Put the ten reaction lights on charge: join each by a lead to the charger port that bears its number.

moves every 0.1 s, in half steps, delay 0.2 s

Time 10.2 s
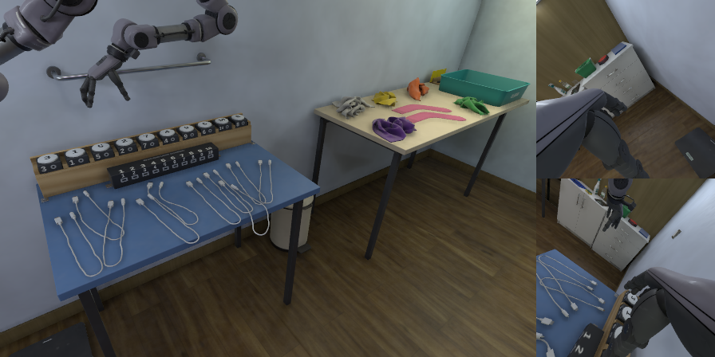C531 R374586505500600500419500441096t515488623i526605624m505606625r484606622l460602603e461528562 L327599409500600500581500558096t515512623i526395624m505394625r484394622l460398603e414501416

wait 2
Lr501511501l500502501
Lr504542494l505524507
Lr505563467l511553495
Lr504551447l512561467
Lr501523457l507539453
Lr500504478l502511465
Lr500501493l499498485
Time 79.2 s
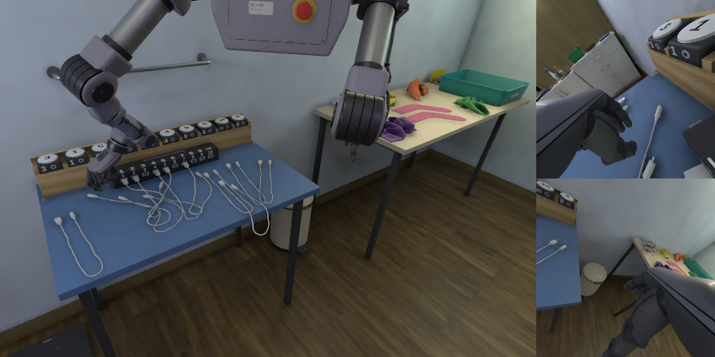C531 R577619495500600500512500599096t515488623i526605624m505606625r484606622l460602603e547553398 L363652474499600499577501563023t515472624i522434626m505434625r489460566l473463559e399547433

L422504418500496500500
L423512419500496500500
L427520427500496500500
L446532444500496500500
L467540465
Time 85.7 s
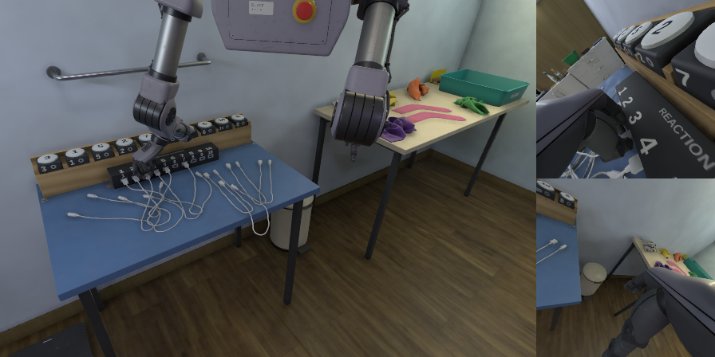C531 R577619495500600500512500599096t515488623i526605624m505606625r484606622l460602603e547553398 L390660511497600497581504559010t511466623i521441626m505440625r488457555l472460551e427575458

hold
hold
L494496516t506473489i499516494m500515493
L496498511t502490497i500506498m500505498
L499498503t500501500i500499500m500499500
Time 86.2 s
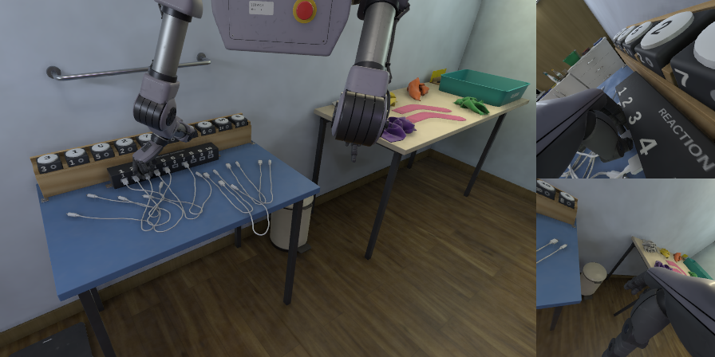C531 R577619495500600500512500599096t515488623i526605624m505606625r484606622l460602603e547553398 L390660511497600497581504559011t510466623i521441626m505440625r488457555l472460551e427575458

L502500499
L501500497i500499500
L503494496t500500499m500500499
L506470490t500502500i500498500m500497500
L513446480t502505500i501494499m500494500r500501503l500501502
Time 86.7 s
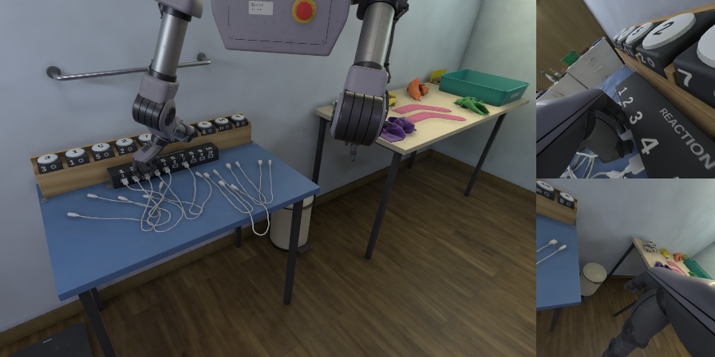C531 R577619495500600500512500599096t515488623i526605624m505606625r484606622l460602603e546553398 L390660511497600498581504559015t510469624i522439626m505438626r488457555l472460551e427574456

L520438468t503504501m500495500r500502506l501502505
L525444464t503502501i500497500m500498500r500503507l501502505
L519468475t502500501r500501506l500501505
L509490491t502500500i500501500m500501500r500500505l500500504
Lt501500500l500500503
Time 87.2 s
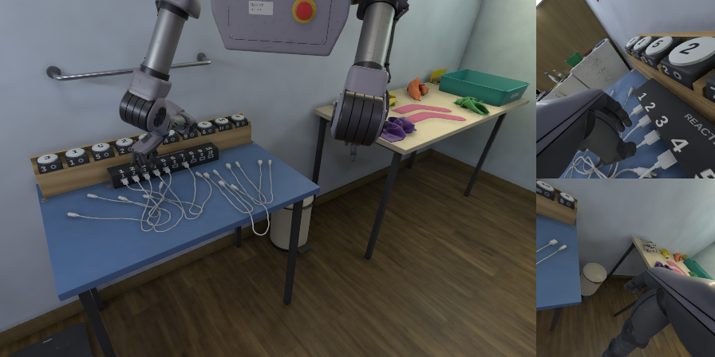C531 R577619495500600500512500599096t515488623i526605624m505606625r484606622l460602603e547553398 L395647504497600498581504559024t514473624i522433626m505433625r489460563l473462556e425570444

Lt501500500l500500502
L499500498
B503497503
B508491507
B514484513
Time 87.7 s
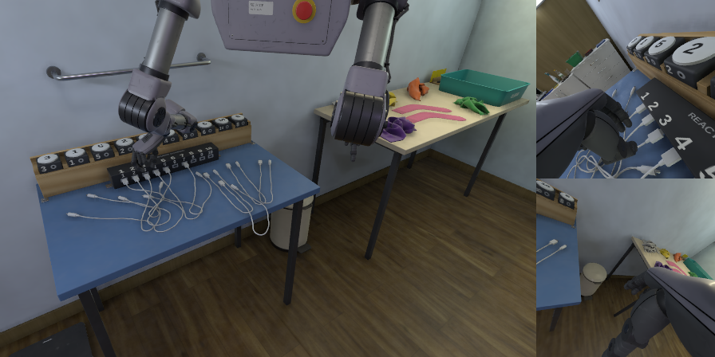C531 R577619496500600500512500599096t515488623i526605624m505606625r484606622l460602603e547553399 L395647504497600498581504559023t515472624i522434625m505434625r489460566l473462559e425570444

B520478518
B526473523
B532468527
B537462532
B541458536
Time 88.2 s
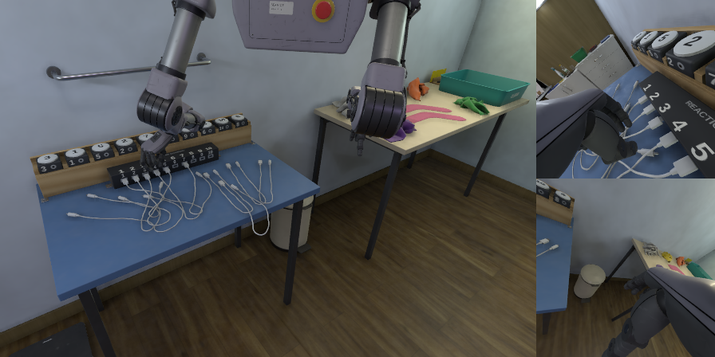C531 R587619510500600500505500600096t515488623i526605624m505606625r484606622l460602603e564553412 L405647506497600498576504564023t515472624i522434625m505434625r489460566l473462559e439570448

B543455539
B546453541
B549451543
B551449544
B551448544
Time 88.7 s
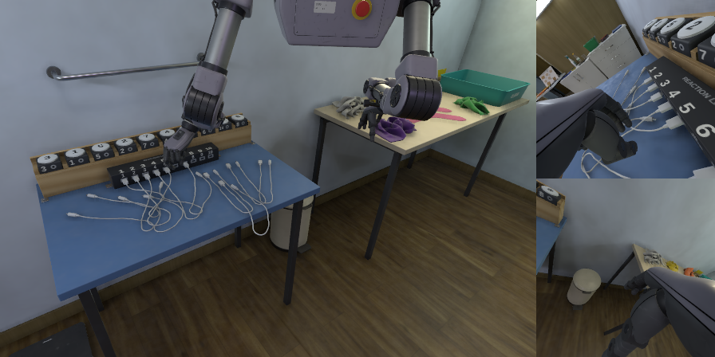C531 R605619542500600500490500600096t515488623i526605624m505606625r484606622l460602603e596553441 L425647512497600498566504575023t515472624i522434625m505434625r489460566l473462559e467570460

B551448545
B550449544
B548452542
B546454540
B543457538
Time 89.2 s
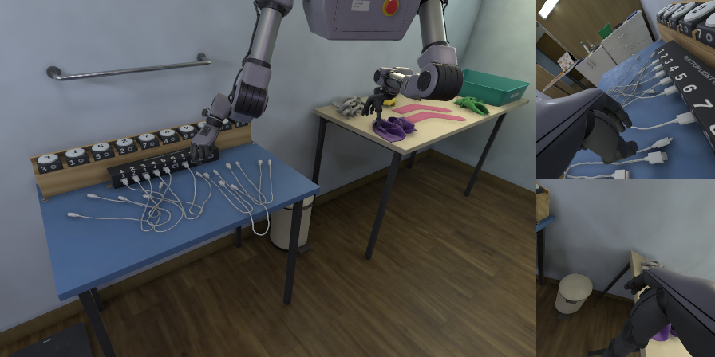C531 R618619581500600500475500597096t515488623i526605624m505606625r484606622l460602603e626553479 L446647522498600497554503584023t515472624i522434625m505434625r489460566l473462559e495570477

B539460534
B533465530
B528471525
B522477520
B517482516
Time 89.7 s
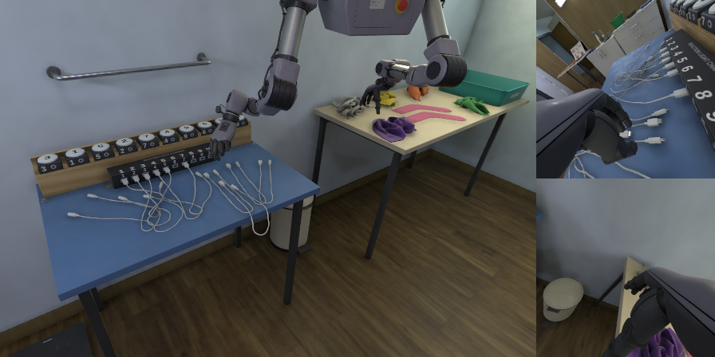C531 R625619611500600500463500593096t515488623i526605624m505606625r484606622l460602603e644553511 L460647532498600497543503590023t515472624i522434625m505434625r489460566l473462559e515570493

B511488510
B505494505
hold
hold
hold
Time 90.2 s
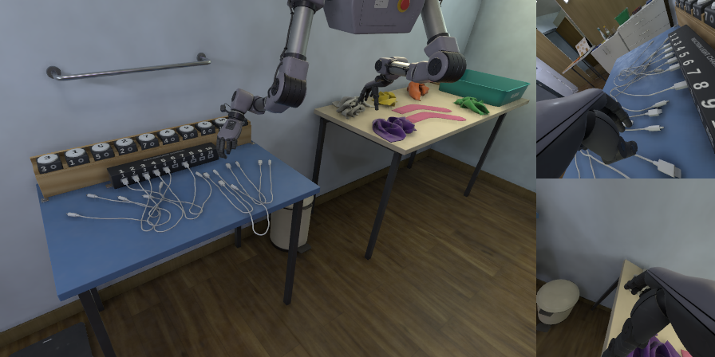C531 R625619619500600500460500592096t515488623i526605624m505606625r484606622l460602603e648553520 L464647534498600497540504592023t515472624i522434625m505434625r489460566l473462559e520570497

hold
L480506490502516499500
L456514479502530499500
L444518472502538499500
L446520475502538499500
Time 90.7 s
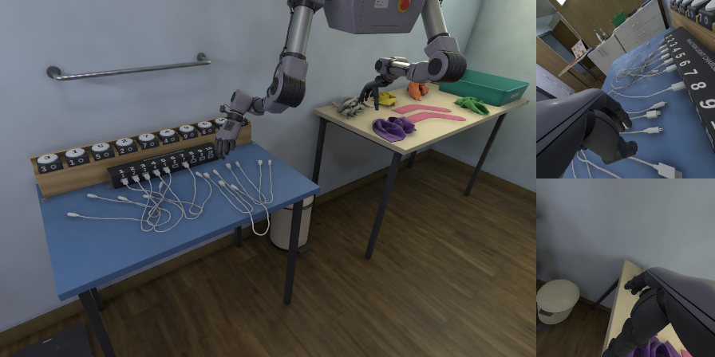C531 R625619619500600500460500592096t515488623i526605624m505606625r484606622l460602603e648553520 L459648532498600498550503587023t515472624i522434625m505434625r489460566l473462559e517568495

L450526475502538499500
L453532476504538498500
L462540481504534498500
L473540486502528499500
L488526494
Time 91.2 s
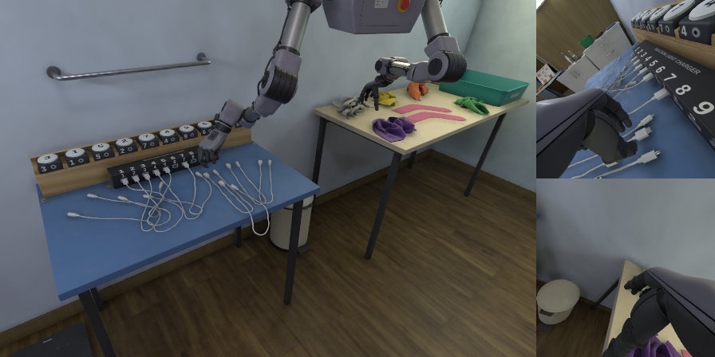C531 R625619619500600500460500592096t515488623i526605624m505606625r484606622l460602603e648553520 L447656526500600500576500566023t515472624i522434625m505434625r489460566l473462559e511564490

L496510497
hold
L500500500500500500500
hold
L504502498
L516508488500494500500
L530516479500488500500
